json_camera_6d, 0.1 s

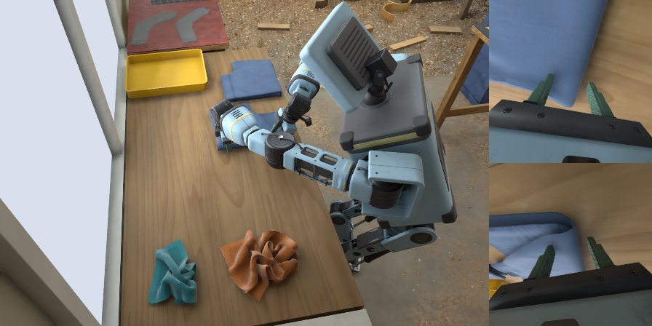R 131 -110 1651, -38 56 73, 19 82 -53, 60. L -68 -83 1628, 6 52 85, 20 83 -52, 60. Base. Camera 1198, 0 -66 -75
{"right": {"position": [0.131, -0.110, 1.651], "rotation": [0.904, 0.062, 0.423, 0.194, 0.823, -0.534], "gripper": 0.060}, "left": {"position": [-0.068, -0.083, 1.628], "rotation": [0.979, -0.199, 0.055, 0.197, 0.829, -0.523], "gripper": 0.060}, "base": [0.000, 0.000, 0.000]}

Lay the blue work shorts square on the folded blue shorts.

{"right": {"position": [0.131, -0.110, 1.652], "rotation": [0.903, 0.062, 0.425, 0.194, 0.823, -0.533], "gripper": 0.060}, "left": {"position": [-0.068, -0.083, 1.628], "rotation": [0.979, -0.198, 0.056, 0.198, 0.830, -0.522], "gripper": 0.060}, "base": [0.000, 0.000, 0.000]}
